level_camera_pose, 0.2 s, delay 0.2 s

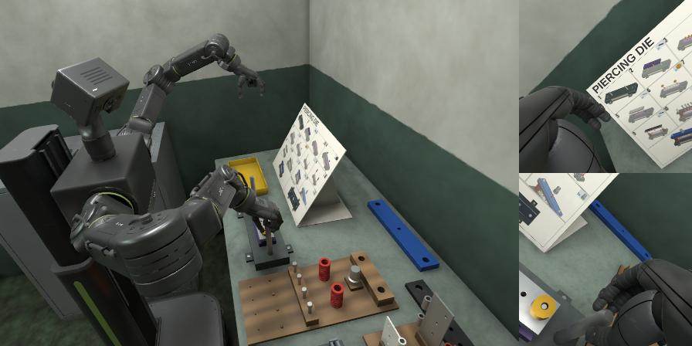R -30 559 591, -1 100 -1, 98 1 19, 15, tips 13 26 105, 20 54 105, 5 53 106, -8 36 47, -18 35 42. L -61 346 1079, 0 100 0, -98 0 -19, 65, tips 13 0 104, 20 -78 105, 5 -78 105, -8 -34 56, -18 -33 50. Base. Camera 680, -5 54 84, 100 9 0
R493640398499600499598501519015t500500500i500500500m500500500r500500500l500500500 L485587520500600500402500481065t500500500i500500500m500500500r500500500l500500500 B500500500

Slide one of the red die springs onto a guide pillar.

R498629395499600499598501519036t500487499i500513500m500512499r500498506l500498505 L485586520500600500402500481065t500501500i500499500r500500499l500500499
